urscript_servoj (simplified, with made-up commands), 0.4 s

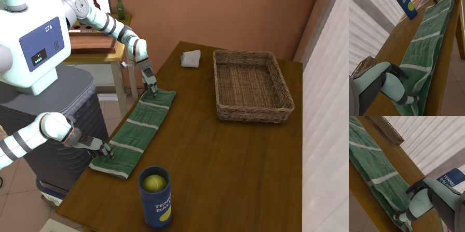R joints 15 56 -36 137 30 -80 80, 407 -198 811, 20 4 -98, 96 17 21, 36, tips 13 6 105, 13 73 105, 5 36 62. L joints 22 47 -27 128 64 -89 49, 419 179 812, -3 2 -100, -86 50 4, 29, tips 12 -11 104, 13 -68 105, 5 -36 62. Torso joints 215. Base. Camera 815 -592 1514, -24 67 -70, 94 34 0
right: servoj([0.2695, 0.9746, -0.6333, 2.3884, 0.5200, -1.3905, 1.3956])
right: rq_move(141)
right: set_thumb([0.013, 0.006, 0.105])
right: set_index([0.013, 0.073, 0.105])
right: set_middle([0.005, 0.036, 0.062])
left: servoj([0.3897, 0.8264, -0.4657, 2.2295, 1.1097, -1.5570, 0.8506])
left: rq_move(164)
left: set_thumb([0.012, -0.011, 0.104])
left: set_index([0.013, -0.068, 0.105])
left: set_middle([0.005, -0.036, 0.062])
set_torso([0.215])
set_base([0.000, 0.000, 0.0000])

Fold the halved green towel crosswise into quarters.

right: servoj([0.2869, 0.9892, -0.6098, 2.4223, 0.5770, -1.4363, 1.4028])
right: set_thumb([0.013, 0.005, 0.104])
right: set_index([0.013, 0.072, 0.105])
left: servoj([0.4168, 0.8498, -0.4527, 2.2571, 1.1613, -1.5969, 0.8897])
left: set_thumb([0.013, -0.011, 0.104])
left: set_middle([0.005, -0.036, 0.063])
